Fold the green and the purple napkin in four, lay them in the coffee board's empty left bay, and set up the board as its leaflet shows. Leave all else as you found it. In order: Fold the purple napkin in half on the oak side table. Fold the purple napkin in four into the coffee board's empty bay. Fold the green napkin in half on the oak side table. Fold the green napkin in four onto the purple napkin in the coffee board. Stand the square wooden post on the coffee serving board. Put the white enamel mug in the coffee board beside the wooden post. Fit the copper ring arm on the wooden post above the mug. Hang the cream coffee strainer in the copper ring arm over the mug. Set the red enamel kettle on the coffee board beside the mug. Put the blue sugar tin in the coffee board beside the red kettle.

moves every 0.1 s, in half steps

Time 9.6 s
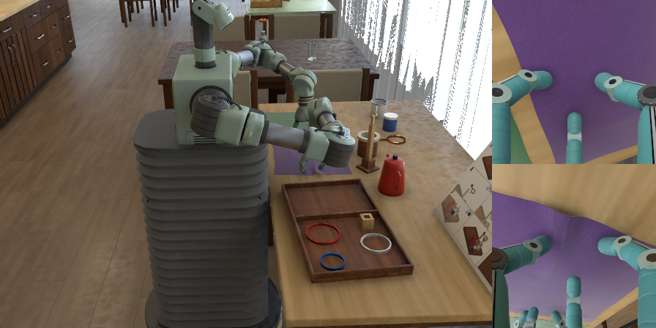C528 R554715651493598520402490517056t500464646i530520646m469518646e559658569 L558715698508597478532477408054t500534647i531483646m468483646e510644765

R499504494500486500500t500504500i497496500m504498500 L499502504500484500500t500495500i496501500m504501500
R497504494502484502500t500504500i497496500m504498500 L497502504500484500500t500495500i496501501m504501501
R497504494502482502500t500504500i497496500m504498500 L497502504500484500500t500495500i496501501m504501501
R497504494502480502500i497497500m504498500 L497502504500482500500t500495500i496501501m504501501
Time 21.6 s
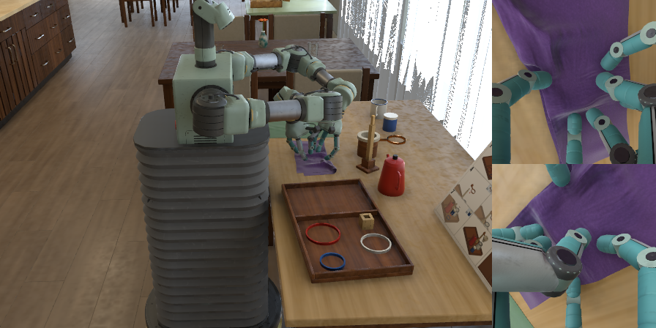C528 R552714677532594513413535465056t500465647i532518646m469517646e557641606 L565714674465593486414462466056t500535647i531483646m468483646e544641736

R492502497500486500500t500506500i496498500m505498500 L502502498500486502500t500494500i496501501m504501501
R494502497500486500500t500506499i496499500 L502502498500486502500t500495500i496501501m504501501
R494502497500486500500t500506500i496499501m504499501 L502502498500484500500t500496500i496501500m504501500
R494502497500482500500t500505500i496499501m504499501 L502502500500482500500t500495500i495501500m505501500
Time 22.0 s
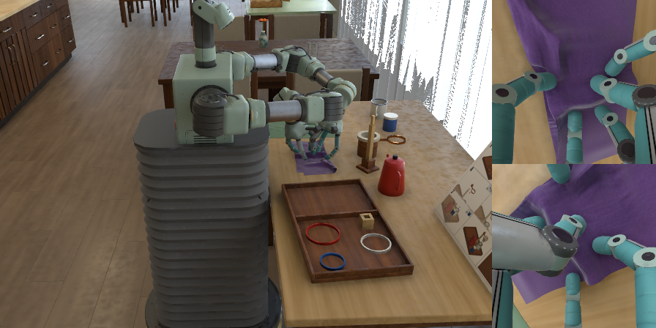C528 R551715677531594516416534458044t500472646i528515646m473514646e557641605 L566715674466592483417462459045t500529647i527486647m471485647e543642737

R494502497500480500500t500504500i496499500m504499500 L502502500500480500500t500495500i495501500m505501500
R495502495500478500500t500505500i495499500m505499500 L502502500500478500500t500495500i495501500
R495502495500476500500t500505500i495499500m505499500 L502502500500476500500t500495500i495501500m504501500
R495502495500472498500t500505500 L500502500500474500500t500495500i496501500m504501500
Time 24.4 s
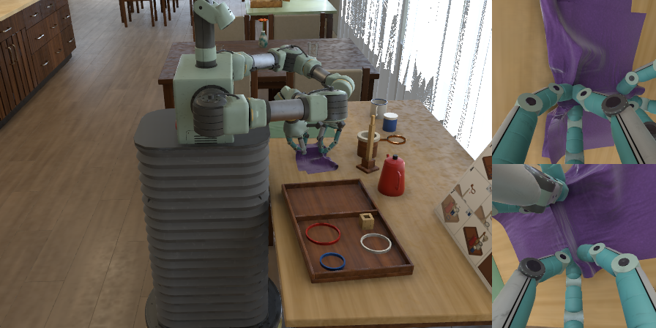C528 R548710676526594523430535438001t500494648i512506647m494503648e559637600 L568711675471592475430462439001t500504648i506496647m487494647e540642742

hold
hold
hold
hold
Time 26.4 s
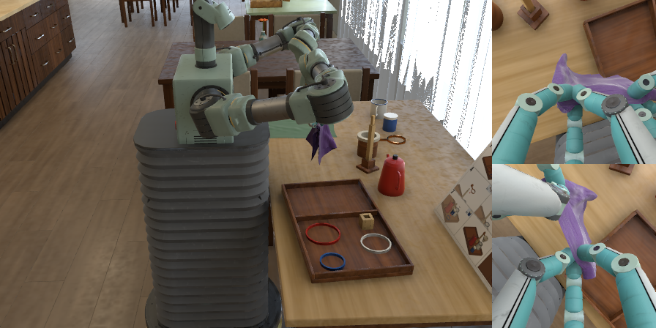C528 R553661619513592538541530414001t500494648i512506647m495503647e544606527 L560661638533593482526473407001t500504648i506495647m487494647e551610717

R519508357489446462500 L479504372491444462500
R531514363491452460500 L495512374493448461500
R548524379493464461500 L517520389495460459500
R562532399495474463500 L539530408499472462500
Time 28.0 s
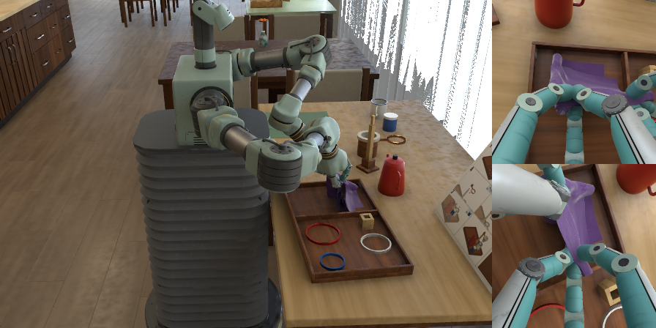C528 R563691580529587541576505435000t500494648i512506647m495503647e513631494 L563691599566575496546455423001t500504648i506495647m487494647e554614656

R440560494497502540500 L439558506501500540500
R444564495496502544500 L443562506500500542500
R448568495496502546500 L447566507498498546500
R454566494496502544500 L451562507498498544500
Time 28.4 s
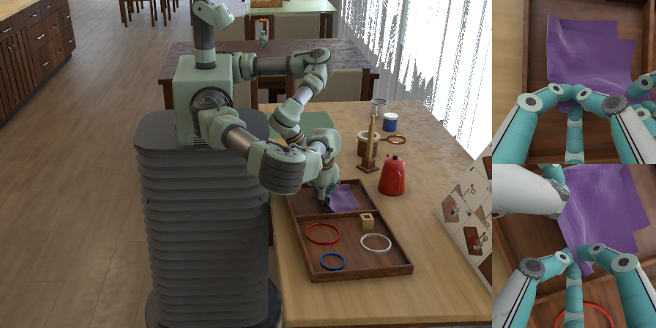C528 R553702579507592540573523435001t500494648i512506647m495503647e516633495 L553702598546589495555467423001t500504648i506495647m487494647e557625659

R468546496498502532500 L465544507500498532500
R482524496
hold
L495500507
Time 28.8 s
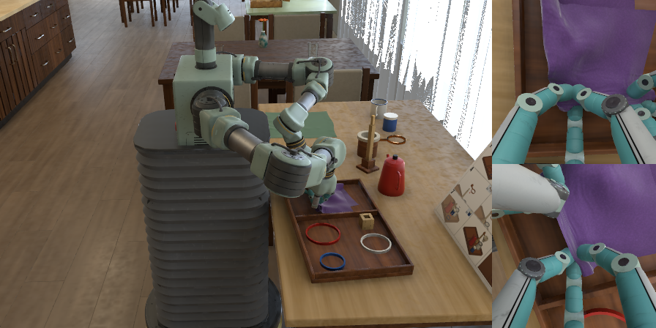C528 R549708579494592539569532435001t500494648i512505647m495503647e518636497 L548708598533594494560474424001t500504648i506496647m487494647e558632662

hold
hold
R492504497497500508500t500516491i482491489m517490488 L491500509501500508500t500484491i483511488m517508490
R484504496496500516500t500505495i491496494m507496494 L483502508500500514500t500496495i493505493m509503494
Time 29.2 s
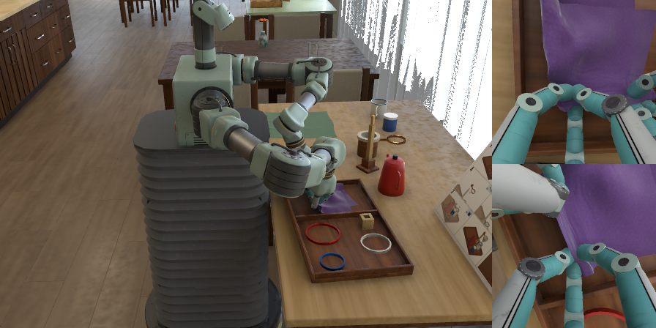C528 R548708578493592539569533435001t500494648i512505647m495503647e518636497 L548708598532595494560475424001t500504648i506496647m487494647e558633662

R476506497495502522500t500483499i509507499m487508499 L475504507501500520500t500515500i513493499m492494499
R474506497497502524500t500468501i521514500m477514500 L471504506501500522500t500533500i522488500m480487500
R472506498497502524500t500468499i524517500m470518500 L471504504501500524500t500531500i529483500m477484501
R472506500499500524500t500479499i518511501m478513501 L469502502499500524500t500522499i522488501m482489501
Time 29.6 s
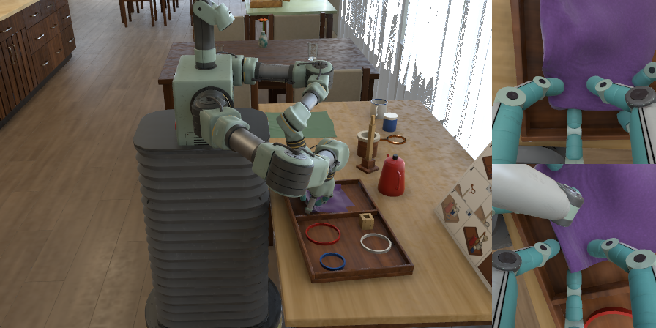C528 R544709578482591538564540434043t500468648i527515647m478513646e519636498 L543709599520598494563483424043t500531648i523487646m473485646e559636665

R470506500497500524500i508505500 L471504502499500524500t500509498i512493500m492495500
R470506498499500522500m488508501 L472500500499500522500t500504499
R472486498500500516500m488508501 L474480499500500516500
R478462499501500506500m488508501 L478456499499500506500m496497501
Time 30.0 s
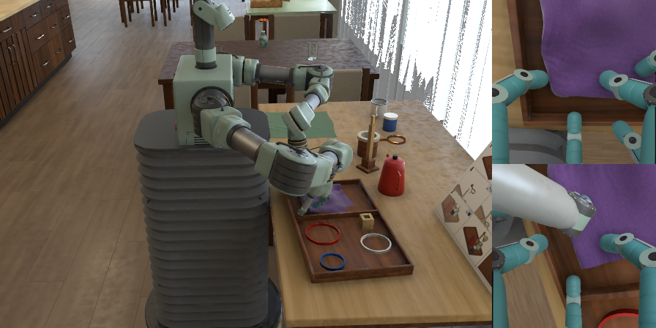C528 R539709578470588537558547434061t500460647i535520647m469517646e521636499 L539709599507600493565491424061t500540646i534480646m470483645e559640667

R494440499502500488500m490507501 L494436501500500488500m494496501
R514430502499500474500m499501500 L514428504500500472500m498499500
R542438504501500462500m504498500e481468489 L544438506501500460500
R564452507502500458500m505497500e492472497 L564452505502500456500m501500500
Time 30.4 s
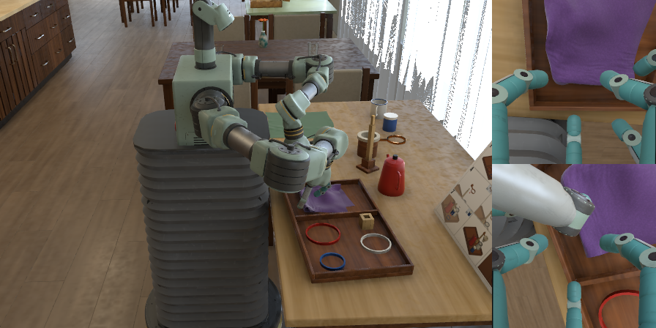C528 R541698577481591537563541434067t500460647i535520647m462522647e517632496 L540698599519598493563483424065t500540646i535480646m465480646e559629665

R554470505500500468500 L554472503502500468500
R530486504 L530486502
hold
L500496502500500498500
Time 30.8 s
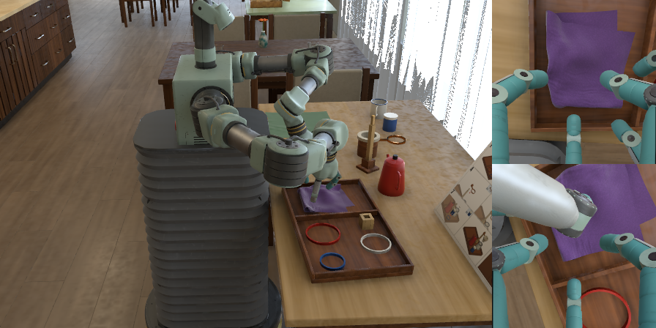C528 R549695578493592538568532434065t500460647i535520647m465520647e517629496 L548695599532595495560475424064t500540646i535480646m465480646e558622664

hold
hold
hold
R499498504 L497498504
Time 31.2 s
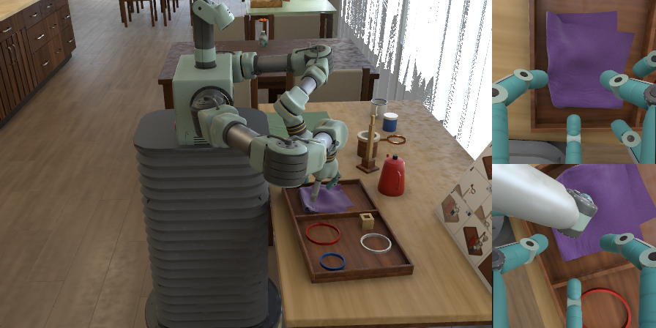C528 R549695578494592538569532434065t500460647i535520647m465520647e517629496 L548695599533594495560475424064t500540646i535480646m466480646e558622664

R499500504 L495498505
hold
hold
hold
B500501500
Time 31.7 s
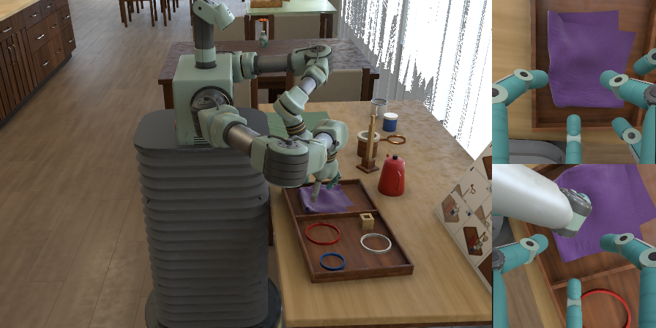C528 R549695578494592538568532434065t500460647i535520647m465520647e517629496 L548695599533594495560475424064t500540646i535480646m466480646e558622664

B500509500
B501523500
B501538500
B501550500
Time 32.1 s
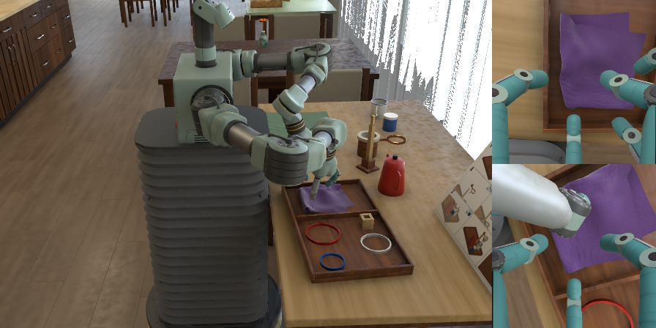C528 R549696585494592538568532434065t500460647i535520647m465520647e518629505 L548695607533594495560476424064t500540646i535480646m466480646e558622673

R498494514 B501556501
B501556501
B501548501
B501536500
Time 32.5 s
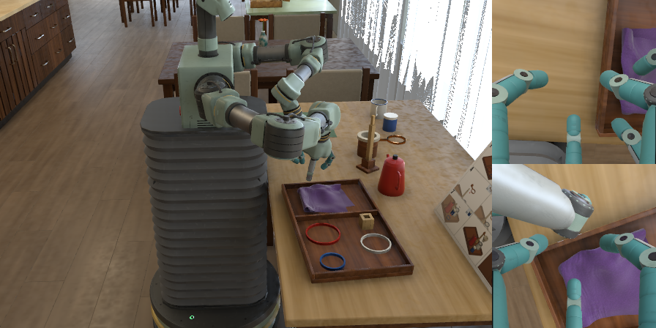C528 R549695611493593537569531434065t500460647i535520647m465520647e518629528 L548695633533594494560475424064t500540646i535480646m466480646e558622696

B501519500
hold
hold
hold
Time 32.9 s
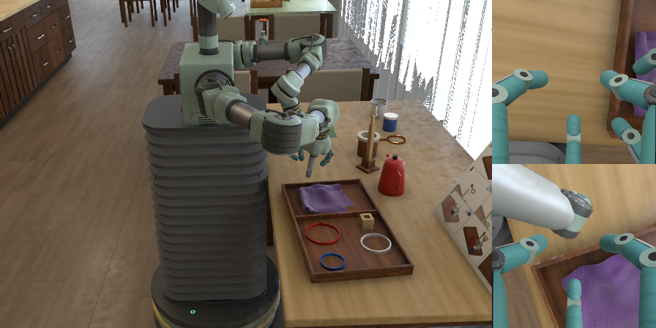C528 R549695614493592538569532434065t500460647i535520647m465520647e517630533 L548695636533594495560475424064t500540646i535480646m466480646e558622700

hold
hold
hold
hold
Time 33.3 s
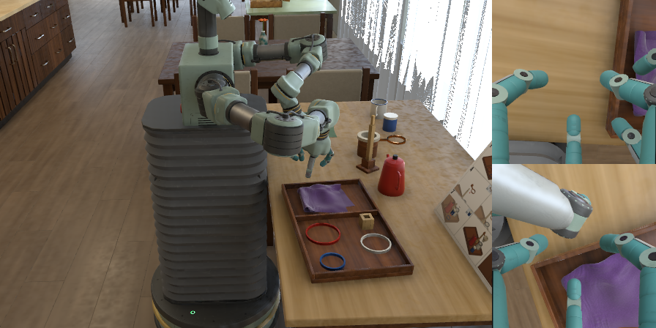C528 R549695615493592538569532434065t500460647i535520647m465520647e518629533 L548695636533594495560475424064t500540646i535480646m466480646e558622700

hold
hold
hold
hold
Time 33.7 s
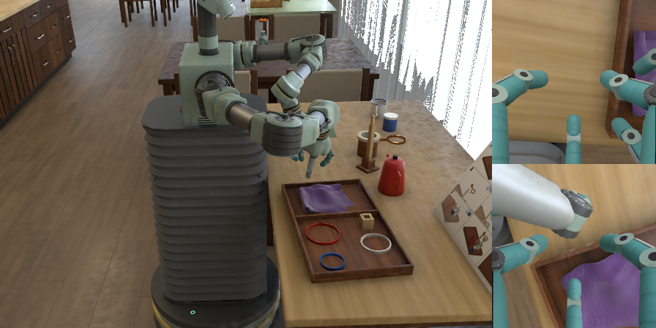C528 R549695614493592538569532434065t500460647i535520647m465520647e518629533 L548695636533594495560475424064t500540646i535480646m466480646e558622700

hold
R499472522499490494500 L502500549496490503500
R500450542497480490500 L504502593491482509500
R502452575496474485500 L505504630486474512500
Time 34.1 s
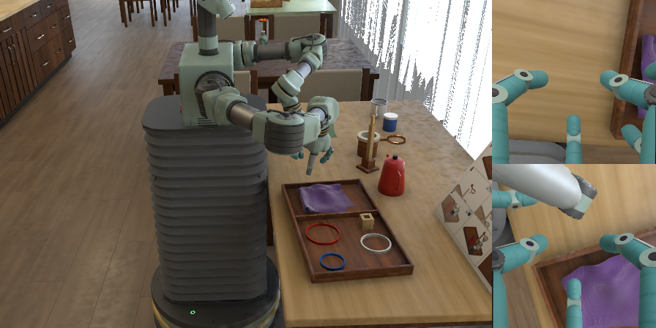C528 R549692617494593537573529438065t500460647i535520647m465520647e520628534 L548695642531595495564475427064t500540646i535480646m466480646e559623707

R503476599496474485500 L506504638486474514500
R505498614496474485500 L506506638486472514500
R505508614498474486500 L506506636488472515500
R503512613498474486500 L504506634490472515500
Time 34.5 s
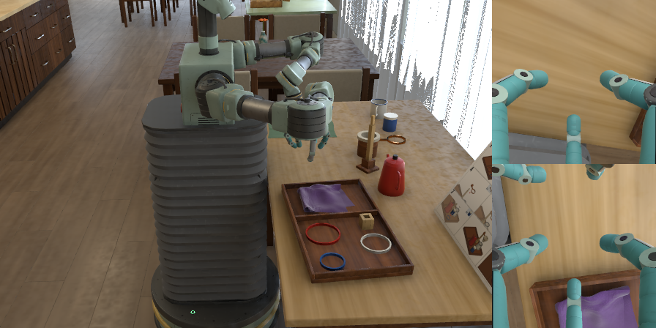C528 R550690635497594534584521450065t500460647i535520647m465520647e536625547 L550696666524597490577475441064t500540646i535480646m466480646e559628736

R503512613498476488500e589496605 L504504634490472515500
R503512615498476488500e583494616 L504504634490472515500
R505512616498476488500 L506504636490472513500
R504512618496476487500 L504506636490472515500
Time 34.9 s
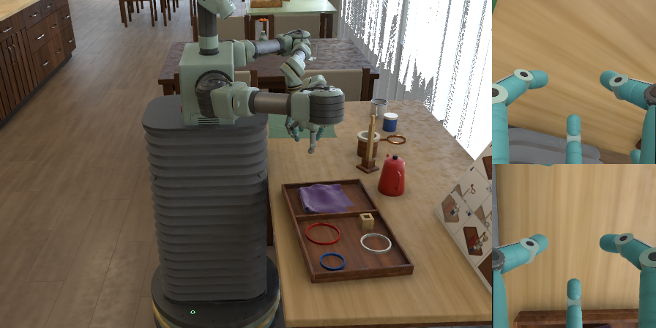C528 R551692655499595532592514463065t500460647i535520647m465520647e551624567 L550698689518598487588479457064t500540646i535480646m466480646e549633765

R505514616496476487500 L504506636492472515500
R505512614496476487500 L506506636492472515500
R505512612498474488500 L506504634492472515500
R503512611498474488500 L506504634492472515500
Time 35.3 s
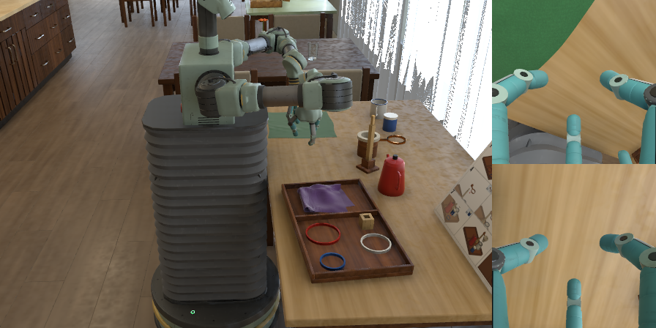C528 R552695675501596529597506477065t500460647i535520647m465520647e559623590 L551699713511598484595485473064t500540646i535480646m466480646e528635790

R503512611498476488500 L504504632494472515500
R503514611496476487500 L504506632494472515500
R505512610496476487500 L504506632496472518500
R505512610496474487500 L506504632496472518500
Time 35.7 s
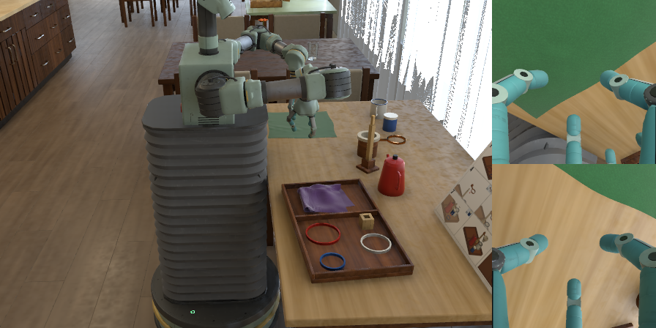C528 R553698695504596527600499492065t500460647i535520647m465520647e562624612 L552700737504598481599494491064t500540646i535480646m466480646e507636803

R505512612496474487500 L506504632496472518500
R505512612495476489500 L506504632496472516500
R505512612495476489500 L504504632496472516500
R503512609495476489500 L504504632498472518500
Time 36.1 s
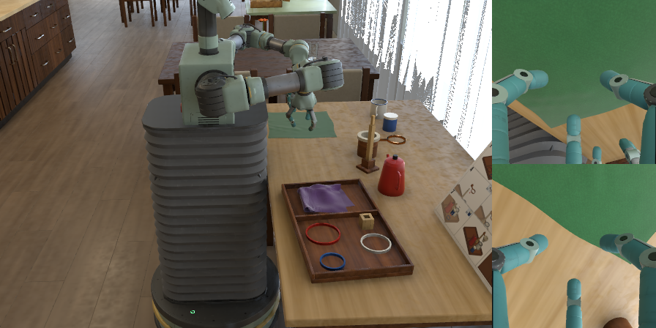C528 R554701715506597525599492507065t500460647i535520647m465520647e560624633 L553702760497597478600504508064t500540646i535480646m466480646e493636808

R504512603495476489500 L506504624498474516500
R500506573497482492500 L503502585500482512500
L500498542501490506500
R499498506502498498500 L499496508
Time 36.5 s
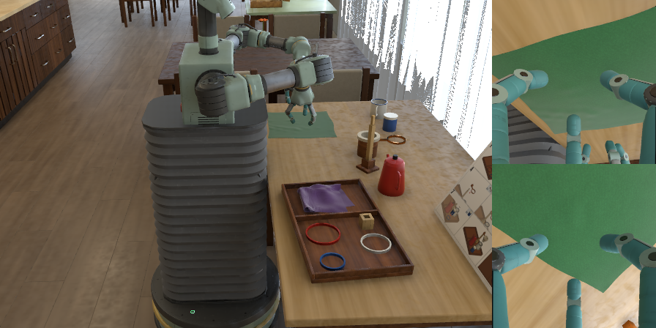C528 R555703730508597523597488519065t500460647i535520647m465520647e555626648 L553703777492597476597513520064t500540646i535480646m466480646e490636809

R499496496
hold
hold
hold
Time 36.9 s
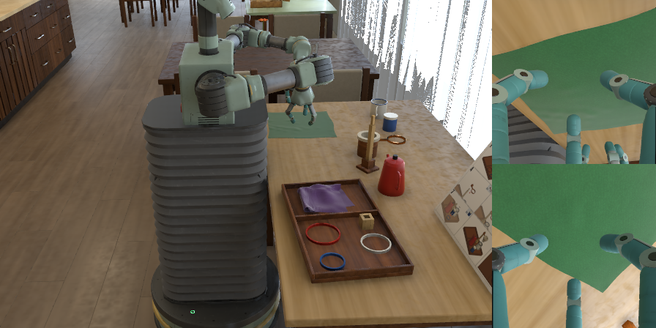C528 R555702729508597524597487518065t500460647i535520647m465520647e555626647 L553702777492597476597513520064t500540646i535480646m466480646e490636809

L498498498e506494501
R499496496
hold
L499496496
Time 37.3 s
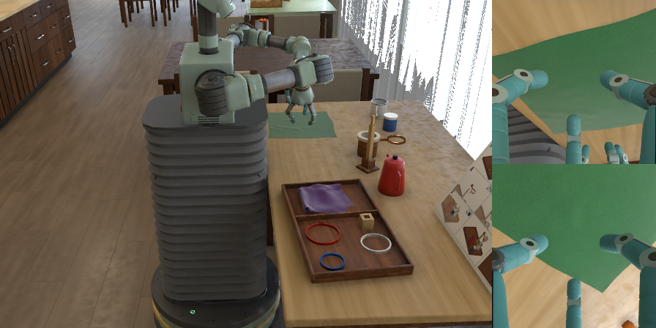C528 R555702729508597524597487518065t500460647i535520647m465520647e555625647 L553703777492597476597513520064t500540646i535480646m466480646e490635809

hold
hold
hold
R498520498502500498500 L497518496500502498500
R499540496504498499500 L497540494502502498500
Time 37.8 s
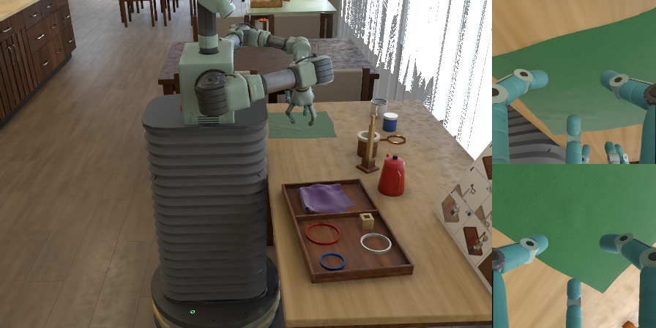C528 R555704729508597524597487518065t500460647i535520647m465520647e555626647 L553704777493597476597512520064t500540646i535480646m466480646e490635809

R499556494506498499500 L497556492502504498500
R501556494506498499500 L499554492504504499500
R501546496 L499544494
R498532498 L497532496
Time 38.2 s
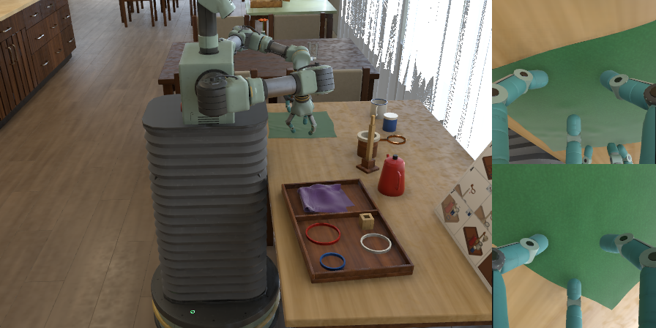C528 R555714729508596527597486519065t500460647i535520647m465520647e556633646 L553714776493597478598511518064t500540646i535480646m466480646e492637808

R498516498502500498500 L496516497
hold
hold
hold
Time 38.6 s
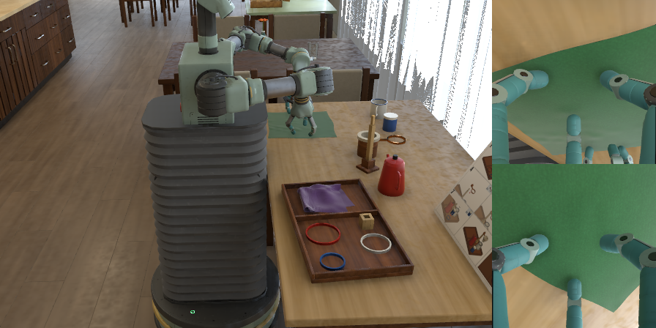C528 R555715729509596528597485519064t500460646i535520647m465521646e556634646 L553715776493597479598511518064t500540646i534480646m466480646e493638808

R497504496500506500500t500504500i496498500m503497500 L498502502498506500500t500497501i497502501m503502501
R497504494500512500500m504497500 L499502504498512500500t500496501
R497504492500514500500i495497500 L499504506500514500500t500496500m504503500
R499504492500514500500t500504500i495497500m503497500 L497504504500514502500t500495500i497503501m505503500
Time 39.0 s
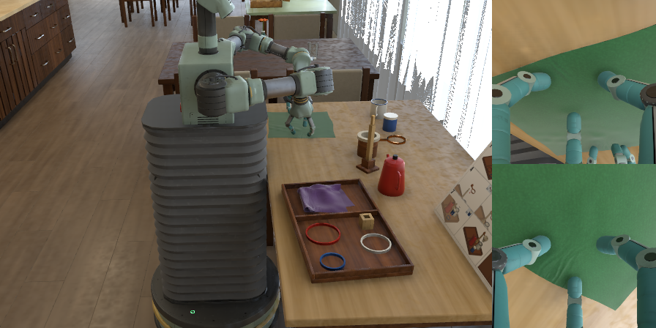C528 R555715728510596527598486513056t500463646i530518647m469519646e556634646 L554715777492597479599511512057t500537647i530481646m469482647e493638808

R501504492500514500500t500504501i495497500m503497501 L496504503500514502500t500494499i497504500m505503499
R501504494500516498500i496497500m503497501 L497504504500516502500t500495500i497504500m505503500
R501504494500518498500t500504500i495497500m503497500 L497504504500518502500t500495500i497504500m505503500
R501506494500520498500t500506500i495497500m504496500 L497504504500520502500t500496500i497504500
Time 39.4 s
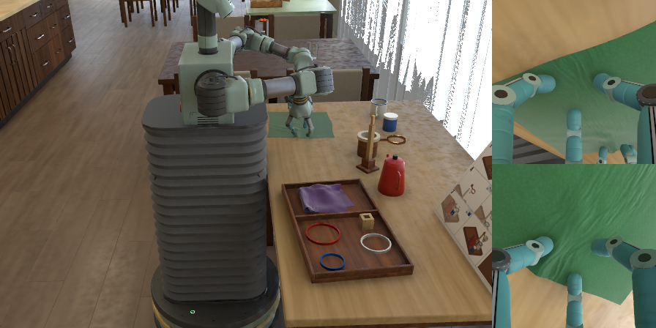C528 R555715727512596526599486504047t500466647i525514647m473516647e556634646 L554715778490597480599511502046t500532646i526484646m474485647e494638808

R501506494500522498500m504497500 L496504503500522502500t500496500i497503500m505503500
R499506494500526498500t500505500i495497500m504497500 L496504503500524502500t500496500i497503500m505503500
R499506494498528498500t500505500i495497500m504497500 L496504503500528502500i497503501m505503500
R499506494498528498500t500505500m504497500 L496504501500528502500t500496501i497503501m505503500
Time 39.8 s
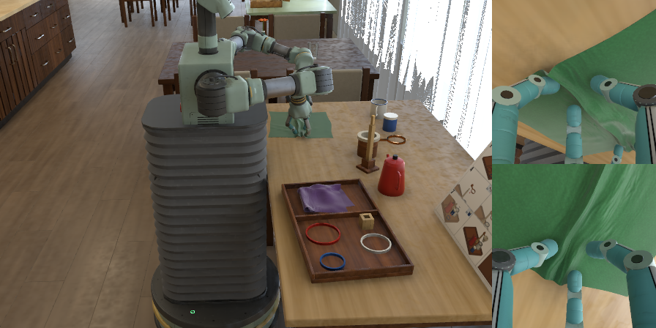C528 R554715727516596524598486489035t500472646i520511647m478513646e556634647 L554715778487597481599510487036t500529646i521487646m480488647e496638807

R501504494498520498500i495497500m503497500 L498504502500520502500t500496501i497503501m505503500
R501504494t500504501i495497500m503497501 L498504502t500496500i496503500m505503500
R501504494t500504501i495497500m503497501 L498504502t500495500i496503500m505503500
R499506494t500504500i495497500m504497500 L498504502t500495500i496503500m505503500
